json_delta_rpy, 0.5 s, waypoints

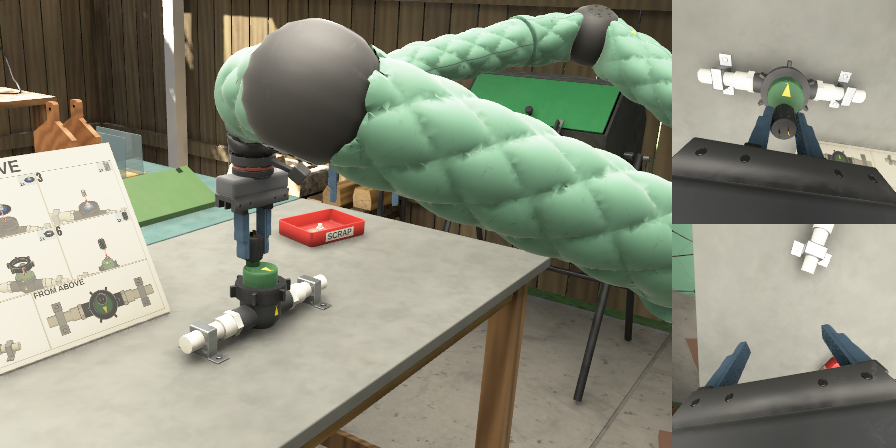R 766 43 168, 0 0 -100, 85 53 0, 100. L 795 299 129, 0 0 -100, 7 100 0, 30. Camera 37 1082 511, 58 -76 -30, -79 -61 3

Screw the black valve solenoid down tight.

{"right": {"position": {"x": 0.0, "y": 0.1, "z": 0.0}}, "left": {"position": {"x": 0.2, "y": -0.4, "z": 8.8}, "rotation": {"roll": -0.1, "pitch": 0.0, "yaw": 0.4}, "grip": 0.41}}
